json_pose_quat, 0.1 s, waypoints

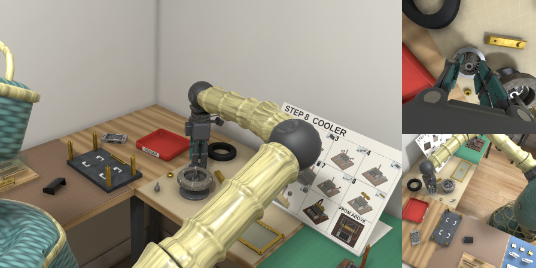R 854 -193 53, 0 0 -100, -92 -39 0, 35. Camera -397 -453 820, 87 18 -47, 23 -97 6
{"arm": {"position": [0.854, -0.193, 0.053], "rotation": [0.000, -0.834, 0.552, -0.002], "gripper": 0.035}}

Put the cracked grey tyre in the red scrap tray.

{"arm": {"position": [0.846, -0.194, 0.111], "rotation": [0.001, -0.834, 0.552, -0.002]}}
